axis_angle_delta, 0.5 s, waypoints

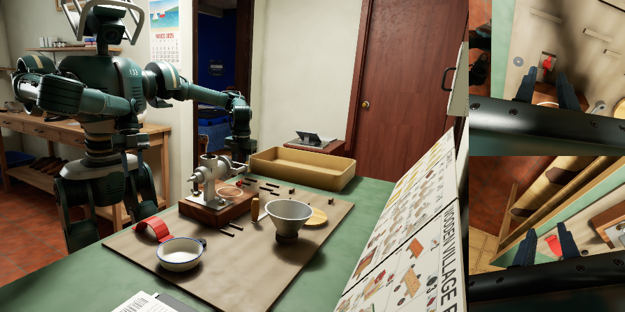R 259 -27 126, 34 -12 -93, 33 94 0, 33. L 389 321 91, 0 0 -100, 96 26 0, 31. Base. Camera 1147 -465 450, -68 68 -27, 70 71 3

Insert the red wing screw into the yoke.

right position: 0.0 0.0 0.0; rotation: -0.94 -0.22 0.25 0.1
left position: 0.0 -0.2 -4.5; rotation: -0.05 -0.06 -1.00 4.6
base: 0.0 0.0 0.0
